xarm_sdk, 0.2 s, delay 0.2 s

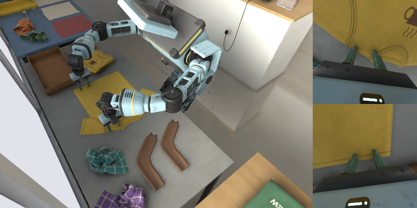R 638 -206 14, 1 -1 -100, 100 3 1, 44. L 637 185 14, 0 0 -100, -100 -2 0, 44. Base. Camera 828 838 954, -39 -52 -76, -80 59 0
right.set_servo_cartesian([638.4, -206.0, 14.5, 179.6, 0.6, 91.6])
right.set_gripper_position(339)
left.set_servo_cartesian([636.7, 185.3, 14.1, 179.8, 0.2, -88.6])
left.set_gripper_position(343)
base.move(0.0, 0.0, 0.0)

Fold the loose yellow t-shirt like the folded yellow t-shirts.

right.set_servo_cartesian([639.0, -206.4, 10.5, 179.7, 0.6, 91.6])
right.set_gripper_position(278)
left.set_servo_cartesian([636.7, 185.4, 10.2, 179.8, 0.2, -88.6])
left.set_gripper_position(297)
base.move(0.0, 0.1, 0.0)
